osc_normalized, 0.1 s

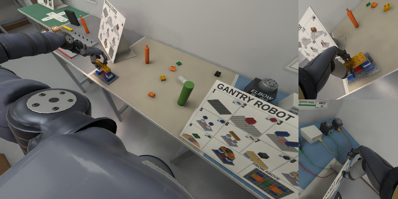R 484 -259 327, -2 -1 -100, 20 -98 1, 46, tips 15 16 124, 23 77 125, 6 77 126, -10 40 66, -22 39 60. L 382 618 90, 0 0 -100, -100 5 0, 25, tips 15 -27 124, 24 -68 125, 6 -68 125, -10 -42 56, -22 -42 51. Base. Head 37 56. Camera 107 43 558, 44 33 -83, 60 -80 0

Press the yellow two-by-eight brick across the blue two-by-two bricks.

[0.000, 0.000, 0.000, 0.000, 0.000, 0.000, 0.03, 0.000, 0.000, 0.000, 0.000, 0.000, 0.000, 0.000, 0.000, 0.000, 0.000, 0.000, 0.000, 0.000, 0.000, 0.000, -0.001, -0.002, -0.013, 0.000, 0.000, 0.000, 0.79, -0.011, 0.004, 0.002, 0.000, 0.000, 0.000, 0.000, 0.000, 0.000, 0.000, 0.000, 0.000, 0.000, 0.000, 0.000, 0.000, 0.000, 0.000, 0.000, 0.000]
